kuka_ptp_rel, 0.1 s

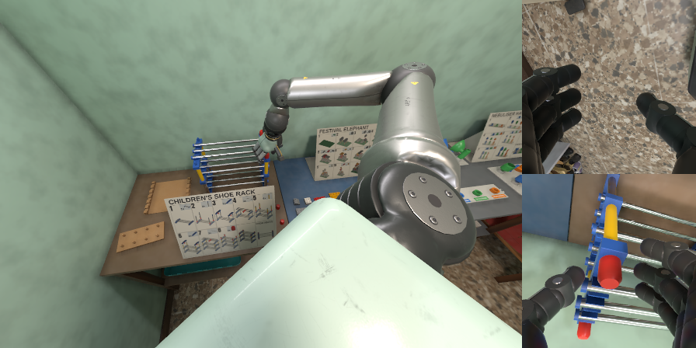R joints 103 74 -112 115 -71 -16 52, 495 -428 1073, 28 -11 -95, 23 97 -5, 44, tips 0 -32 145, 23 36 146, 0 30 146, -23 31 146. L joints -7 12 -123 26 -12 -22 -108, -193 315 524, -32 25 -91, 50 -77 -39, 50, tips 0 34 145, 23 -33 147, 0 -33 147, -23 -33 147. Torso joints 895. Base. Head -41 52. Camera 108 -52 1615, 47 -41 -78, -66 -75 0

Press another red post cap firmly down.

R: PTP_REL {A1 -0.08, A2 -0.01, A3 -0.03, A4 -0.09, A5 0.11, A6 -0.03, A7 -0.09}
R: GRIP(43.4)
L: GRIP(50.0)
